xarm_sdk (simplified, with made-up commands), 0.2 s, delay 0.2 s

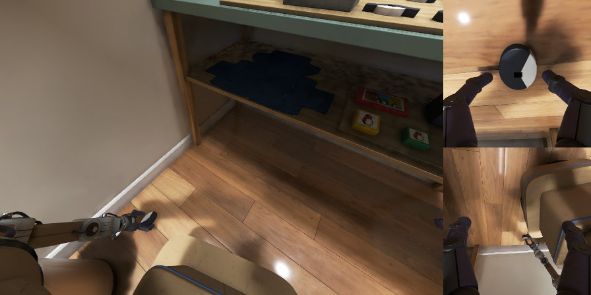R 332 -318 577, -11 26 -96, -97 18 15, 126, tips 0 -74 146, 0 74 147. L 247 449 21, 37 -14 -92, 36 93 0, 70, tips 0 44 146, 0 -43 146. Base. Head 20 52. Camera 216 26 856, 58 21 -79, 34 -94 0
right.set_servo_cartesian([332.4, -318.3, 576.9, 170.8, 13.5, -102.4])
right.set_gripper_position(850)
right.move_thumb(0.0, -74.4, 146.1)
right.move_index(0.0, 73.6, 146.7)
left.set_servo_cartesian([247.3, 449.3, 21.3, -179.9, 23.0, 159.1])
left.set_gripper_position(474)
left.move_thumb(0.0, 43.8, 145.9)
left.move_index(0.0, -43.1, 146.4)
base.move(0.0, 0.0, 0.0)
head.move(20.1, 52.0)

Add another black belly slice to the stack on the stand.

right.set_servo_cartesian([332.3, -318.2, 576.8, 170.8, 13.5, -102.4])
left.set_servo_cartesian([248.0, 450.2, 16.7, -180.0, 23.0, 159.1])
left.set_gripper_position(477)
left.move_thumb(0.0, 44.1, 145.9)
left.move_index(0.0, -43.5, 146.4)
base.move(-0.2, 0.2, 0.0)
head.move(19.9, 52.0)
